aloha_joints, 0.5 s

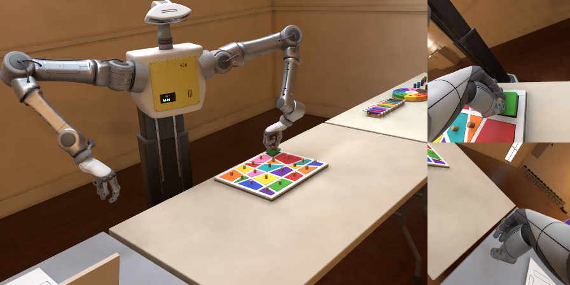R joints 81 104 -127 129 39 -8 39, 456 -427 191, 0 0 -100, 82 57 0, 23, tips 15 31 134, 26 70 135, 7 70 135, -11 43 71. L joints 8 103 -70 128 111 -44 -121, 132 484 54, -5 2 -100, 59 81 -1, 6, tips 16 -38 134, 26 -59 136, 6 -59 136, -11 -44 66. Torso joints 762. Base. Camera 1877 -702 892, -84 41 -35, 46 88 -7
[0.138, 1.798, -1.222, 2.230, 1.945, -0.777, -2.119, 0.05, 0.016, -0.038, 0.134, 0.026, -0.059, 0.136, 0.006, -0.059, 0.136, -0.011, -0.044, 0.066, 1.414, 1.816, -2.210, 2.244, 0.676, -0.146, 0.689, 0.22, 0.015, 0.031, 0.134, 0.026, 0.070, 0.135, 0.007, 0.070, 0.135, -0.011, 0.043, 0.071, 0.762, 0.000, 0.000, 0.000]

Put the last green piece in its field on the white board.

[0.154, 1.757, -1.218, 2.212, 1.910, -0.825, -2.063, 0.00, 0.015, -0.042, 0.133, 0.025, -0.057, 0.135, 0.006, -0.058, 0.135, -0.011, -0.044, 0.066, 1.414, 1.816, -2.210, 2.244, 0.676, -0.146, 0.689, 0.22, 0.015, 0.031, 0.134, 0.026, 0.070, 0.135, 0.007, 0.070, 0.135, -0.011, 0.043, 0.070, 0.762, 0.000, 0.000, 0.000]
